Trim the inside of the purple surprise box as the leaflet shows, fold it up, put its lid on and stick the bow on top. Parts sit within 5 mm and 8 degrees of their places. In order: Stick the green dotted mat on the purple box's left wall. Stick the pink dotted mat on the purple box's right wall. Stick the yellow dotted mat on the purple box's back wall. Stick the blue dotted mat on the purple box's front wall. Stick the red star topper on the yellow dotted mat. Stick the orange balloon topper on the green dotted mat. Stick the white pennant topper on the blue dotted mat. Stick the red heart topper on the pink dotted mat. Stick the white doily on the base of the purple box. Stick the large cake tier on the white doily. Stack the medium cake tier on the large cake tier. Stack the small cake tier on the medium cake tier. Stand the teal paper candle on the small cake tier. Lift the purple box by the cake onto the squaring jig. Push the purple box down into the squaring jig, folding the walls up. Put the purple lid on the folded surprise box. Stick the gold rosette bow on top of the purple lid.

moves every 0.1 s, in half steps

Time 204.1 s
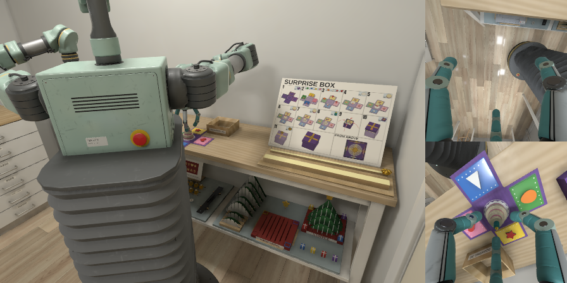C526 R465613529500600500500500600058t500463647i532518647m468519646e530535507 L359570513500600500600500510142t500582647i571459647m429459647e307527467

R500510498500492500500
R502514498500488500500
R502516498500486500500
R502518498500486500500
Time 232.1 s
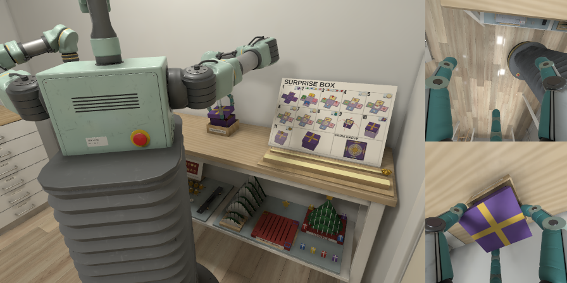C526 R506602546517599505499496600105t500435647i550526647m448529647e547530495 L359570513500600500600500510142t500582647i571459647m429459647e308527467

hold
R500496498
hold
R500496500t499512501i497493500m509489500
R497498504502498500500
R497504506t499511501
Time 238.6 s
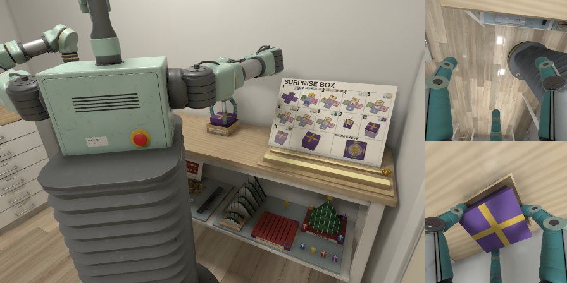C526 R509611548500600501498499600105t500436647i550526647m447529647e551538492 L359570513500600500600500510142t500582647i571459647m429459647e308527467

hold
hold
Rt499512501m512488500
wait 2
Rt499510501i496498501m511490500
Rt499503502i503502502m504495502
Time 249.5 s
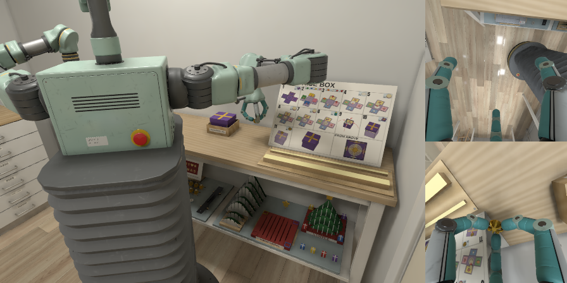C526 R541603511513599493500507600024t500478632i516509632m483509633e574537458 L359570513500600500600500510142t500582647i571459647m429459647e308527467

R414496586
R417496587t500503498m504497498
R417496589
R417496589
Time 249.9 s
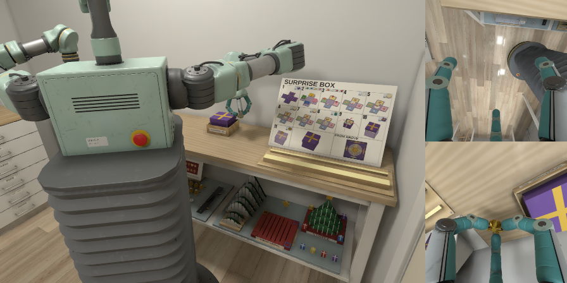C526 R525603528513599493500507600024t500477632i516509632m483509633e563532478 L359570513500600500600500510142t500582647i571459647m429459647e308527467

R419498587
R425504578
R438508567
R456510546
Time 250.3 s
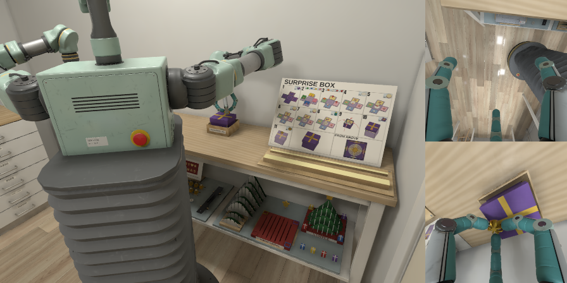C526 R512604544513599492500508600024t500477632i516509632m483509633e548532494 L359570513500600500600500510142t500582647i571459647m429459647e308527467

R471508528
R487504512
hold
hold
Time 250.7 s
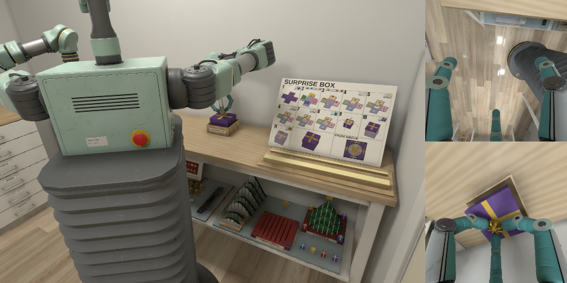C526 R508605548512599493500507600024t500477632i516509632m483509633e544532497 L359570513500600500600500510142t500582647i571459647m429459647e307527467

hold
R502500500500498500500
R502504500i498498499m504496497
R502508502
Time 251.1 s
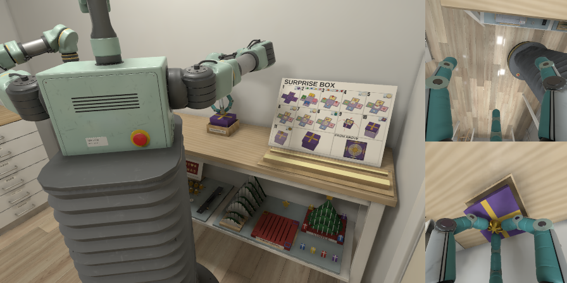C526 R508606548512599493500507600025t500477632i516509632m483509633e544533497 L359570513500600500600500510142t500582647i571459647m429459647e307527467

R500510502
R500512502
R500510500
R500508498
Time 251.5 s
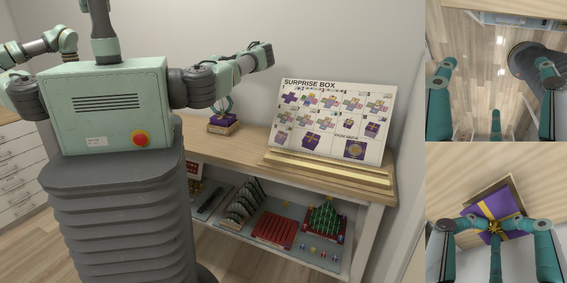C526 R508608549513599493499507600025t500477632i516509632m483509633e544534498 L359570513500600500600500510142t500582647i571459647m429459647e307527467

R500506498
hold
hold
R502500498
R501498496t500503499i499499500m503497498
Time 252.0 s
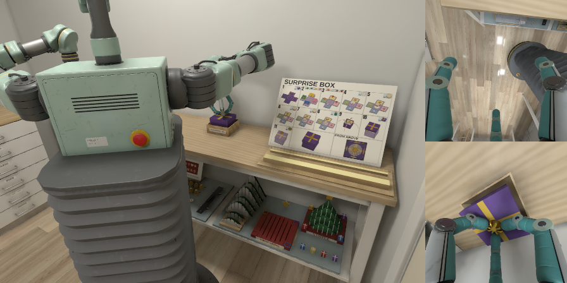C526 R508608549512599493499507600025t500477632i516509632m483509633e543535498 L359570512500600500600500510142t500582647i571459647m429459647e308527467

Rt500501499m501499499
Rt500499500i501500500m499500500
Rt500498500i502501500m498501500
Rt500496500i503502500m497502500
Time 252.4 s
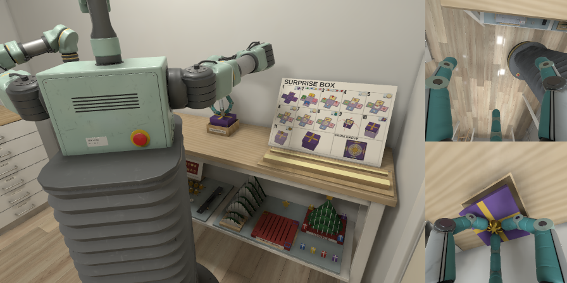C526 R508608549512599493499507600027t500476632i518509632m482509633e544535498 L359571513500600500600500510142t500582647i571459647m429459647e308527467

Rt500495500i504502500m496503500
R500496498t500497500i507504500m494504500
Ri505503500
hold
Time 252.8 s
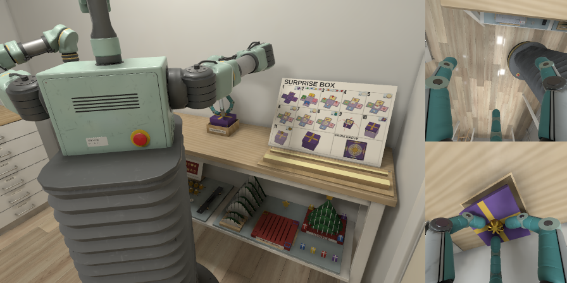C526 R508609548512599493499507600037t500472632i523512633m477512633e544535498 L359570513500600500600500510142t500582647i571459647m429459647e307527467

hold
Ri500501500m500501500
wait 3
R500492498
R500486498
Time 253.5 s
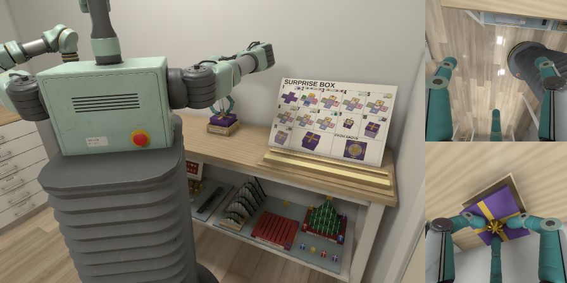C526 R508608548512599493499507600040t500471632i524514633m476514633e544534498 L359570513500600500600500510142t500582647i571459647m429459647e307527467

R500482498
R500484498
R502488498
hold
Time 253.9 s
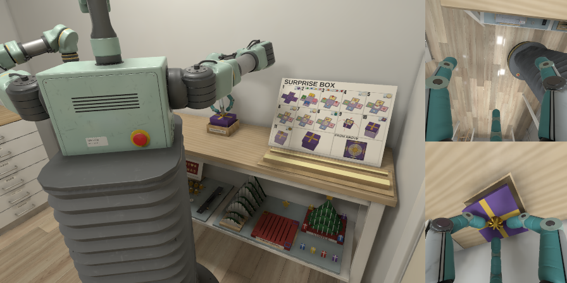C526 R508606549512599493499507600040t500471632i524514633m476514633e544533498 L359570513500600500600500510142t500582647i571459647m429459647e307527467

hold
Rt500505500i496498500m504498500
Rt500512500i489494500m511494500
Rt500512500
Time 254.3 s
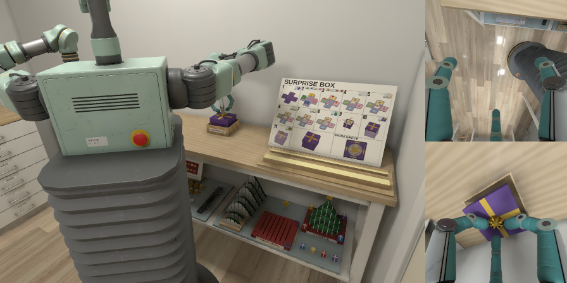C526 R508606549512599493499507600026t500480632i518511633m482510633e544533498 L359570513500600500600500510142t500582647i571459647m429459647e307527467

Rt500503500i499499499m501499499
Rt500499499i497498498m503498498
Rt500499500i497498500m503498500
Rt500503501
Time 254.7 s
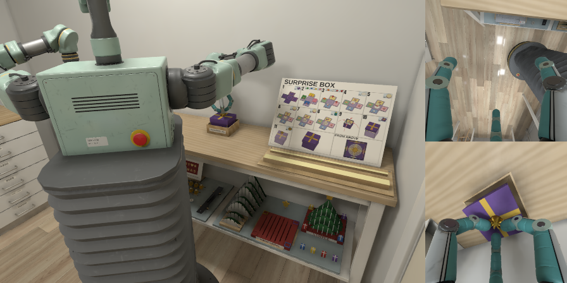C526 R508606549512599493499507600018t500481632i514508632m486508632e544533498 L359570513500600500600500510142t500582647i571459647m429459647e307527467

Rt500504501
Rt500501500i498499499m502499499
Rt500503498i495497497m505497497
Rt500501500i500500501m500501500
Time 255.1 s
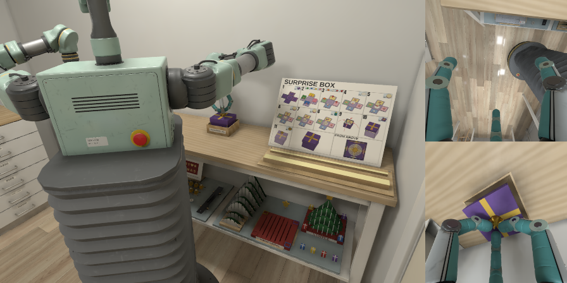C526 R508606549512599493499507600010t500485632i510506631m490506631e544533498 L359570513500600500600500510142t500582647i571459647m429459647e307527467

R500502498i501501501m499501501
R500506498t500500501
R500508498
R500506498
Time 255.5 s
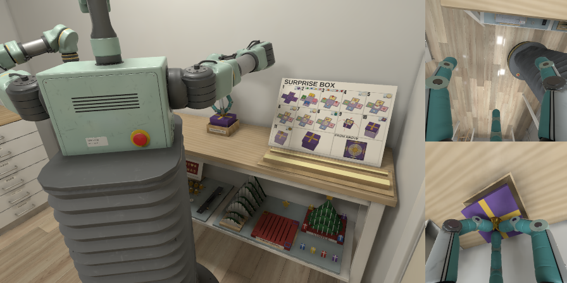C526 R508607549512599493499507600012t500485633i512507632m488507632e544534498 L359570513500600500600500510142t500582647i571459647m429459647e307527467

R499504496
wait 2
Ri502500502
hold
Ri503500502
hold
Ri503501503
R502496498
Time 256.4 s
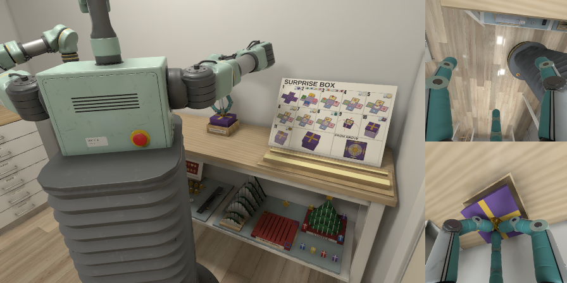C526 R508607549512599493499507600012t500486632i511507631m488507632e544534498 L359570513500600500600500510142t500582647i571459647m429459647e308527467

R501490496i504501503
R499478496i504501503
R497470492t500496500i507503502m496502500
R494460489500500502500t500488500i510506499m489506500
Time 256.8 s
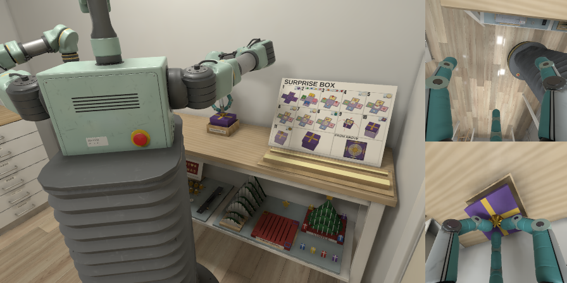C526 R508603548512599493499507600019t500483633i517509635m486508632e544532497 L359570513500600500600500510142t500582647i571459647m429459647e308527467

R491456481t500482502i515509502m482510504
R486446472502500504500t500482508i519512512m478513514
R483438462502500504500t500480513m482510513
R480432456502500504500i510506508
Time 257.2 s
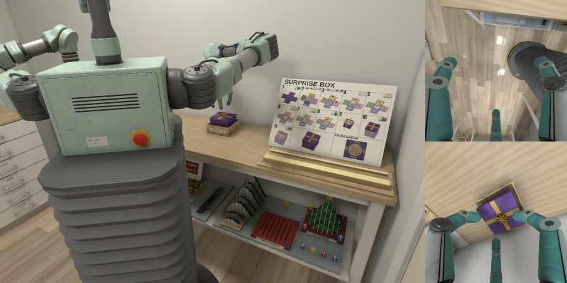C526 R505593543510599495499505600069t500458644i537521645m462522645e546527495 L359570513500600500600500510142t500582647i571459647m429459647e307527467

R476430453502500504500
R471434445503500506500
R468442438503500506500
R463458430501500508500
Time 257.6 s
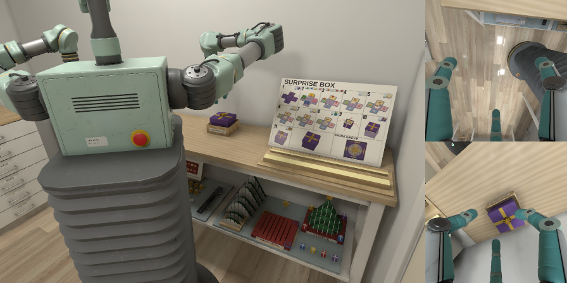C526 R499582533507600497499503600075t500454646i539523647m460523646e549519490 L359570513500600500600500510142t500582647i571459647m429459647e307527467

R460474425503500508500
R460490425503500508500
R462498428503500508500
R468506440501500506500
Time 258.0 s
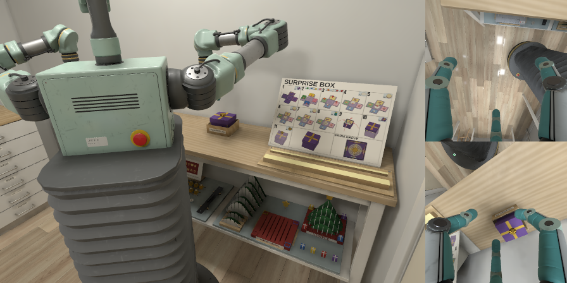C526 R492580519502600499499501600075t500454646i539523647m460523646e552516486 L359570513500600500600500510142t500582647i571459647m429459647e308527467

R476508453501500506500
R484510468
R491506479
R494502489
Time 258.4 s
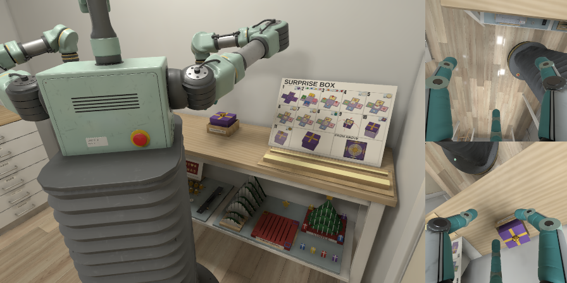C526 R489582514500600500499500600075t500454646i539523647m460523646e553517486 L359570513500600500600500510142t500582647i571459647m429459647e308527467

hold
R499498496
hold
hold
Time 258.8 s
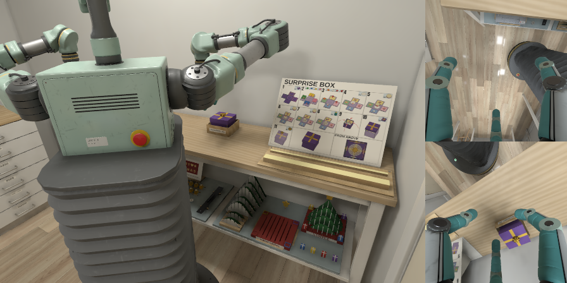C526 R488582514500600500499500600075t500454646i539523647m460523646e552517486 L359570513500600500600500510142t500582647i571459647m429459647e308527467

hold
hold
hold
hold
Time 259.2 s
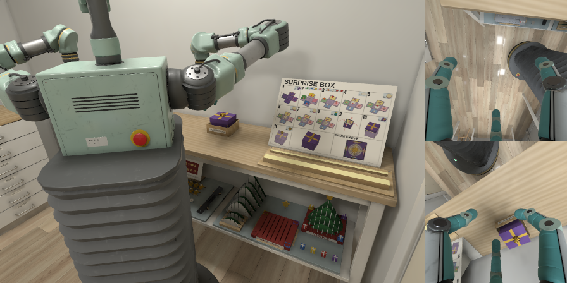C526 R488582514500600499499501600075t500454646i539523647m460523646e552517486 L359570513500600500600500510142t500582647i571459647m429459647e308527467

done
